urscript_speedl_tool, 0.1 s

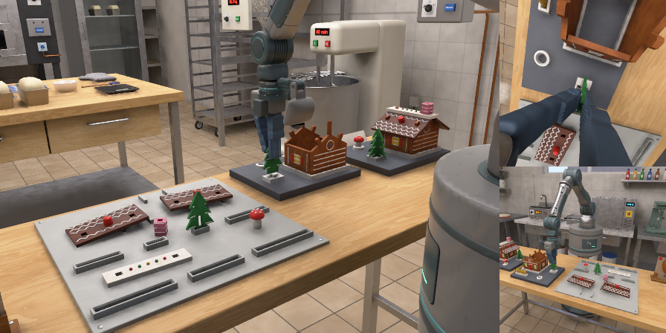R 48 325 1039, 0 100 0, 57 0 -82, 5. Base. Camera 1236, -1 33 95, 100 3 0

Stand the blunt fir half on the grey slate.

speedl(in_tool([0.002, 0.013, 0.018, 0.00, 0.00, 0.00]), a=5)
rq_move(248)
set_base([0.000, 0.000, 0.00])
